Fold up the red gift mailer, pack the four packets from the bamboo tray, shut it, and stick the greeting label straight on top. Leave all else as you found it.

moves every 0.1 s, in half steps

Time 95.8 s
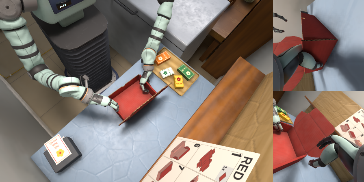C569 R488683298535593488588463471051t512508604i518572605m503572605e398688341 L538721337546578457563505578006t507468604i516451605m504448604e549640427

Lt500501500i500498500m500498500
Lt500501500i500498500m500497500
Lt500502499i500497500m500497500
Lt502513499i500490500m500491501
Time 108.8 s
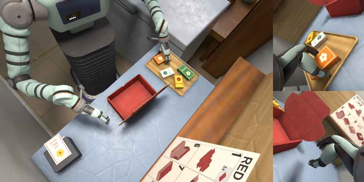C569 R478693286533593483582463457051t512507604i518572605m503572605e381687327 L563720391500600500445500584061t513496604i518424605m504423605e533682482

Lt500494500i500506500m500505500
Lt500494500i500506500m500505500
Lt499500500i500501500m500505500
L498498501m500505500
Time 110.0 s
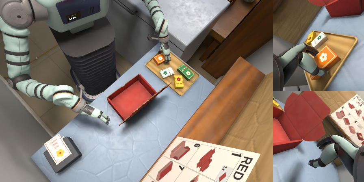C569 R478693286533593483582463457051t512507604i518572605m503572605e381687327 L562719391500600500445500584050t513492604i518430605m504429605e533682482

L497440495
L492440484500504500500
L484446463500510500500
L475454438500514500500
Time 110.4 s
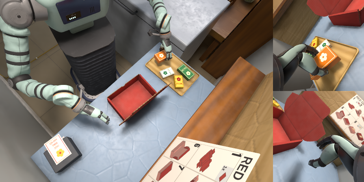C569 R478693286533593482582463457051t512507604i518572605m503572605e381687327 L561707386500600500448500586050t513492605i518430605m504429605e541678478

L468458421500516500500e548508419
L465458415498518501500e544508408
L462460418498518501500e539504409
L461468423500516500500
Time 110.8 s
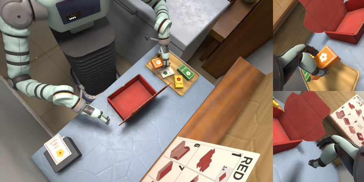C569 R478693286533593483582463457051t512507604i518572605m503572605e381687327 L553699368500600500460500592050t513492605i518430605m504429605e551679459

L461478435499520498500
L465486449497528499500
L465492456498534501500
L460498456498536501500
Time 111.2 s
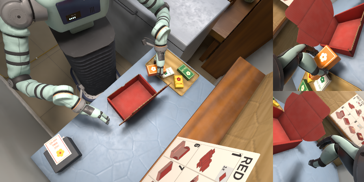C569 R478693286533593483582463457051t512507604i518572605m503572605e381687327 L545696355500600500479500598050t513492605i518430605m504429605e554679445

L458500453498536501500e496510448
L457500451498536501500
L454500451498536501500
L455500452500534500500
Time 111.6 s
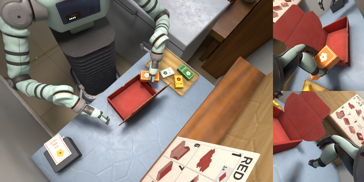C569 R478693286533593483582463457051t512507604i518572605m503572605e381687327 L536697344500600500507500600050t513492605i518430605m504429605e554680434

L455500452500534500500
L457500451498534501500
L457500451498536501500e483504440
L455500452498536501500
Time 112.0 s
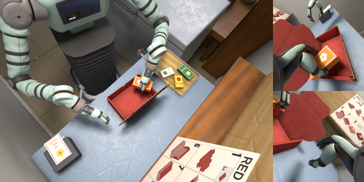C569 R478693286533593483582463457051t512507604i518572605m503572605e381687327 L526698333500600500534500594050t513492605i518430605m504429605e551680420

L454500451498536501500
L455500452499534498500
L455500452499534498500
L455500452498536501500
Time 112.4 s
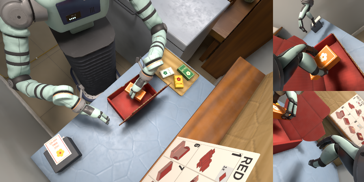C569 R478693286533593483582463457051t512507604i518572605m503572605e381687327 L517699322501600500558499582050t513492605i518430605m504429605e547678406

L458500453498534501500
L460500456500530500500e465488442
L471498469500522500500
L485496488497510499500
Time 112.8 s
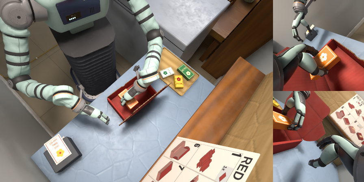C569 R478693286533593483582463457051t512507604i518572605m503572605e381687327 L508700312500600501575500566050t513492605i518430605m504429605e541675394

L498496501497502499500
hold
hold
hold
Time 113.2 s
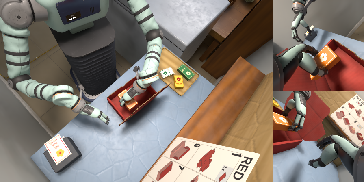C569 R478693286533593483582463457051t512507604i518572605m503572605e380687327 L508700312500600500576500565050t513492605i518430605m504429605e541675394

hold
L501496502
Lt502485499i499510500
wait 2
L499516503
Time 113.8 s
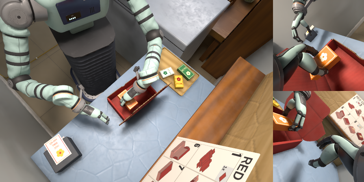C569 R478693286533593483582463457051t512507604i518572605m503572605e380687327 L508700312500600500576500566050t514492605i517429606m504429605e541675394

L499538503
L499552503
L499558503
L499554503
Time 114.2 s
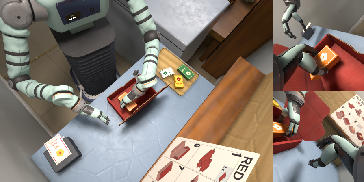C569 R478693286533593483582463457051t512507604i518572605m503572605e381687327 L508711312500600500576500565050t514492605i517429606m504429605e538680396

L499544503
L499532503
L499520503t500485498m500504500
L499508503
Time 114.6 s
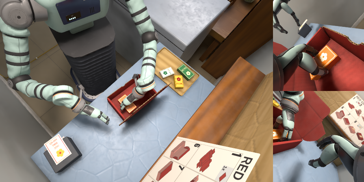C569 R478693286533593483582463457051t512507604i518572605m503572605e381687327 L508720312500600500576500566050t514492605i517429606m504429605e535683397

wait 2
Lt500489499i500508499m500504499
Lt500496500i500503500m500501500
Lt500501500i500499500m500499500
Lt500501500i500498500m500498500
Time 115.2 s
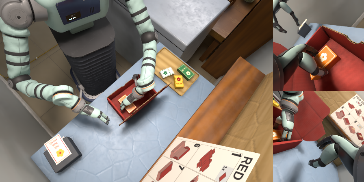C569 R478693286533593483582463457051t512507604i518572605m503572605e381687327 L508720312500600500576500566052t513493604i518428606m503428606e535683397

Lt500502500i500498500m500498500
Lt500502500i500498500m500497500
Lt500506500i500495500m500494500
Lt500506500i500495500
hold
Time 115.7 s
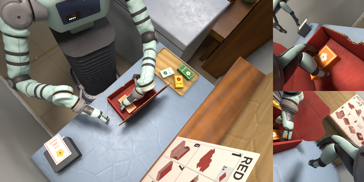C569 R478693286533593483582463457051t512507604i518572605m503572605e381687327 L508720312500600500576500566063t513498605i518423606m503422605e535683397

Lt499502500
Li500499500
L498498501
L498492501
L501464502
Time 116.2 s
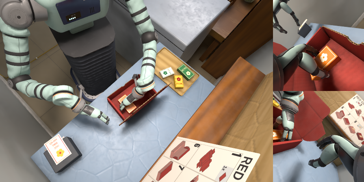C569 R478693286533593483582463457051t512507604i518572605m503572605e381687327 L508719312500600500576500566067t513500605i518421606m503421605e535683397

L501434502
L500422504
L504424510e520476490
L518446524500502500500
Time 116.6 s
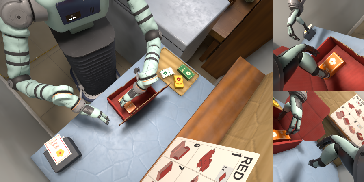C569 R478693286533593483582463457051t512507604i518572605m503572605e381687327 L509703313500600499576500565067t513500605i518421606m503421605e540678396

L533470545498504501500
L547486567498504501500
L559496581499506498500
L565498587499506498500e537506581
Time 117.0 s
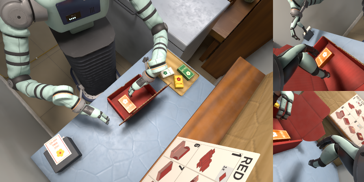C569 R478693286533593483582463457051t512507604i518572605m503572605e380687327 L521701328501600497578501563067t513500605i518421606m503421605e549678408

L565498587497506499500
L563498588
L564498585500506500500
L565498584500506500500e520488580
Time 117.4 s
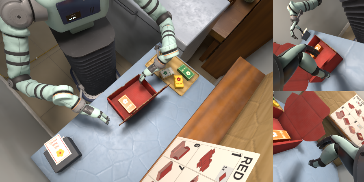C569 R478693286533593483582463457051t512507604i518572605m503572605e380687327 L535701347501600495580502560067t513500605i518421606m503421605e556677428

L568498577497506499500e514488574
L574500557493514497500e512488552
L580502532490524495500e510488520
L582504509486530492500e507488493
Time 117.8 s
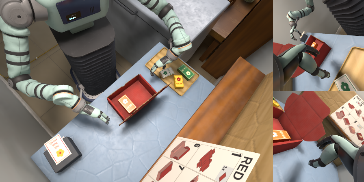C569 R478693286533593483582463457051t512507604i518572605m503572605e381687327 L549701356502599489586503551067t513500605i518421606m503421605e558675440

L583504492485530491500e509488473
L584504487483530492500e510488460
L584504487483532492500e508486452
L584504487482532490500
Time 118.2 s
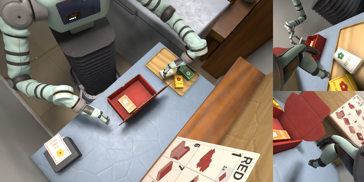C569 R478693286533593483582463457051t512507604i518572605m503572605e381687327 L571702353503597474597504525067t513500605i518421606m503421605e560672432

L583504485482532490500
L577504487485528491500
L564502488487524491500
L533500493491514494500
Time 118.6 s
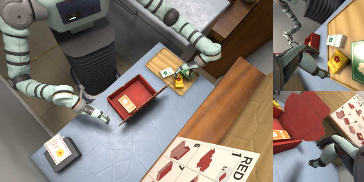C569 R478693286533593483582463457051t512507604i518572605m503572605e381687327 L586703350501593463600501505067t513500605i518421606m503421605e562665419

L509498499
hold
hold
hold
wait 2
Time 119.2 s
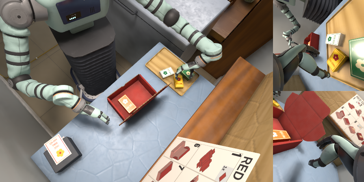C569 R478693286533593483582463457051t512507604i518572605m503572605e381687327 L587704350502593462600500504067t513500605i518421606m503421605e562665418

L496496500
hold
hold
hold
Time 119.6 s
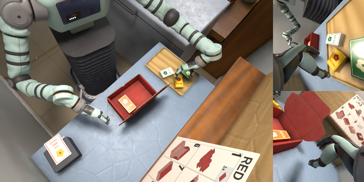C569 R478693286533593483582463457051t512507604i518572605m503572605e380687327 L587704349502593462600500504067t513500605i518421606m503421605e562665418

L495526503500506500500
L493554504500510500500
L495556503
L497548502502504499500
